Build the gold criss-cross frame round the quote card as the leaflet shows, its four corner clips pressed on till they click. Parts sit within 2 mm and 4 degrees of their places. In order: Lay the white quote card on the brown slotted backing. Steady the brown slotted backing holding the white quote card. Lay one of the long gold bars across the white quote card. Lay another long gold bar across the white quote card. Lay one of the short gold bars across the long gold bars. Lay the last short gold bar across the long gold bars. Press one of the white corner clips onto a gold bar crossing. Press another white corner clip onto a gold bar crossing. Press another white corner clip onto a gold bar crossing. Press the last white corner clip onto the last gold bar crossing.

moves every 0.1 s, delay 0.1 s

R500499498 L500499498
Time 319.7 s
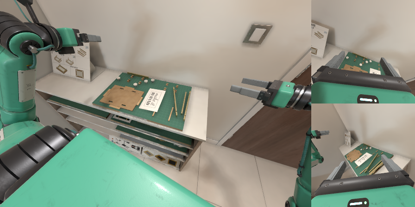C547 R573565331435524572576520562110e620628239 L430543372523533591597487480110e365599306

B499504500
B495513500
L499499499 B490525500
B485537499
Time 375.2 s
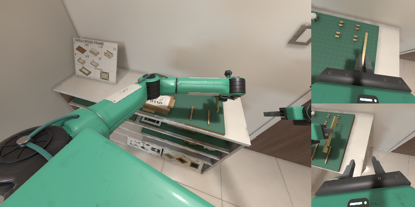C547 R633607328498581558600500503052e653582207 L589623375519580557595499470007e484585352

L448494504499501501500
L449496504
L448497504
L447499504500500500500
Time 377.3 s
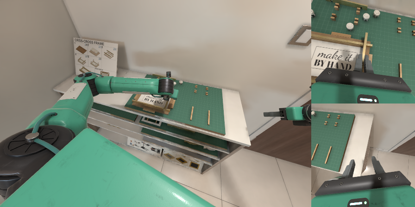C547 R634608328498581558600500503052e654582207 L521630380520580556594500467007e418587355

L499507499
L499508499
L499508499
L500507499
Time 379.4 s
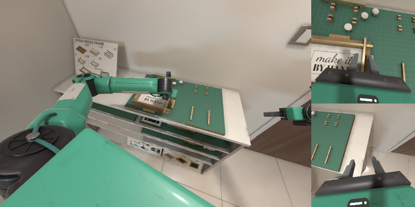C547 R634607328498581558600500503052e654582207 L521629385523582553590503456029e415585354

L496489538498525508500
L496492539499526508500
L496495538501527509500
L496497540502528509500
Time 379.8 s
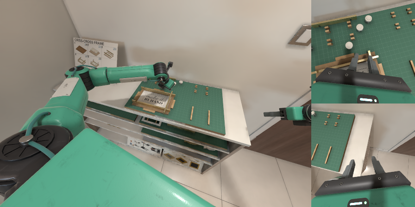C547 R634607328498581558600500503052e654582207 L520626401530586541566512426029e413578355

L496498541502529509500
L495498541503528509500
L495499540505528509500
L496500539505527508500
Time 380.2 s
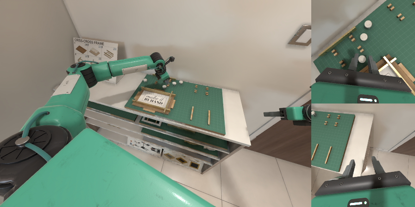C547 R634607328498581558600500503052e654582207 L519626419534589531529522407029e418575357

L495501539506527507500
L495502540507527507500
L495503539507526506500
L496504536507525505500
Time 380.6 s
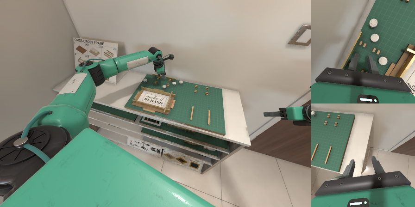C547 R634607328498581558600500503052e654582207 L517627436536590525490531405029e428575360

L497506528506520504500
L498505519505514503500
L498503511504508502500
hold
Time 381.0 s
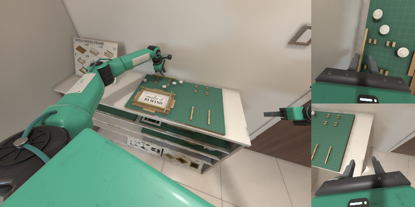C547 R634607328498581558600500503052e654582207 L516629445538590523468536412029e436576361

L499500500
hold
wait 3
L499499498
hold
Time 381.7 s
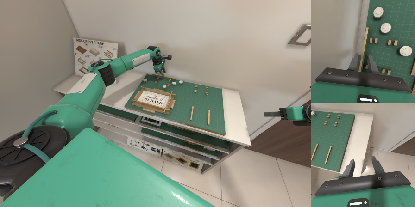C547 R634607328498581558600500503052e654582207 L516630446538590523467536413029e436576361

hold
L500499499
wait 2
L503503500
L506509501
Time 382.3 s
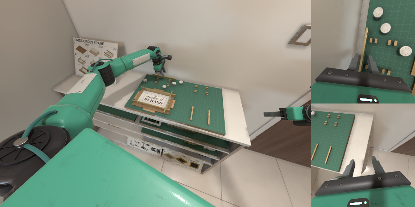C547 R634607328498581558600500503052e654582207 L517630446538590523467536413029e436576361

L509515502499501500500
L510517502
L508515502
L505511501
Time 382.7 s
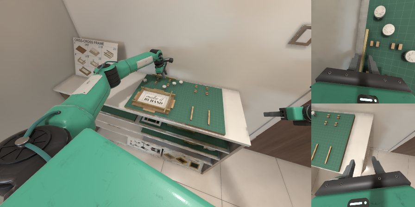C547 R634607328498581558600500503052e653582207 L520637447538590522467535413029e443579360

hold
hold
L499499499
L499499499500500500471
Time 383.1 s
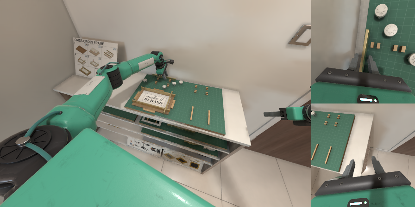C547 R634607328498581558600500503052e654582207 L521639447538590522467536413029e444580360

hold
hold
hold
hold
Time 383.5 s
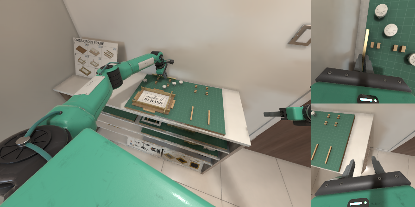C547 R634607328498581558600500503052e654582207 L521639447538590522467535413007e444580360

L499495498
L498490496
L497482493
L496478491
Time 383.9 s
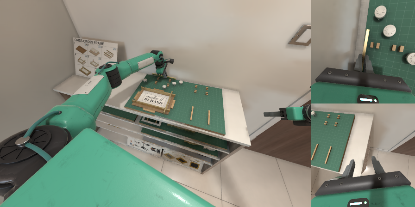C547 R634607328498581558600500503052e653582207 L521635446538590522467536413007e442579361

L496480493
L498486495
L499493497
hold
